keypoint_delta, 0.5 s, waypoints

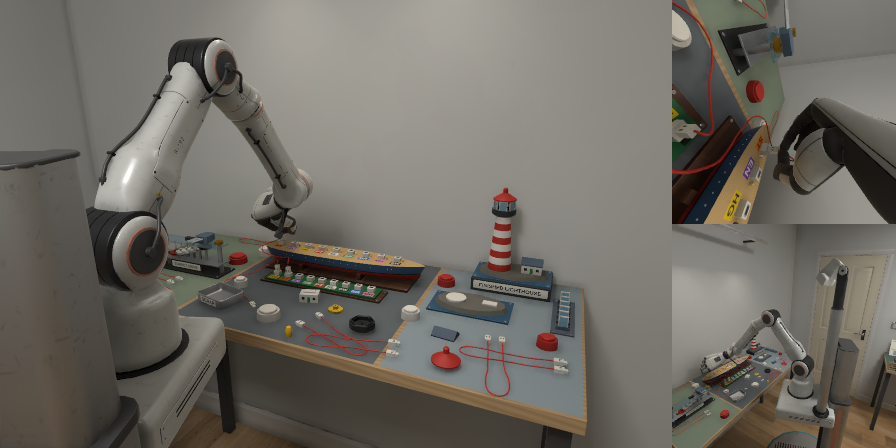R -174 435 1385, 26 69 67, -89 -9 45, 0, tips 24 54 155, 27 74 157, 9 62 105, -14 57 94, -31 55 85. Base. Camera 534, -1 29 96, 100 2 0

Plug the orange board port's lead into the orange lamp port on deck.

R500506500501501500501501500t503521489i504483489m500500491r500500492l501501494 B500500500
